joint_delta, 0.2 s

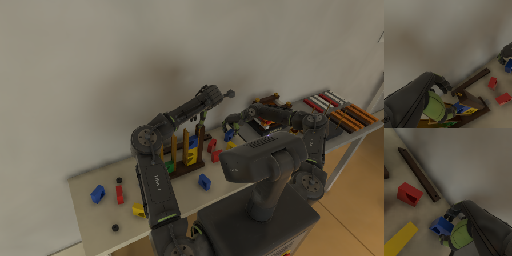R joints 102 58 -122 75 112 -34 -15, 592 -380 814, 1 0 -100, 92 39 1, 38, tips 15 20 125, 24 73 126, 6 73 126, -10 40 66, -22 39 59. L joints 112 -4 -89 72 76 -89 75, 518 -112 1039, -1 3 -100, -100 0 1, 38, tips 15 -20 124, 23 -73 125, 6 -73 126, -10 -40 66, -22 -39 60. Torso joints 318. Base. Camera -190 346 1736, 64 -40 -66, -49 -87 5

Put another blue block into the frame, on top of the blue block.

R498501501500499503500500t500500500i500500500m500500500r500501499l500500500 L499500500501500500500499t500501500i500500500m500500500r500500500l500500500 B500500500
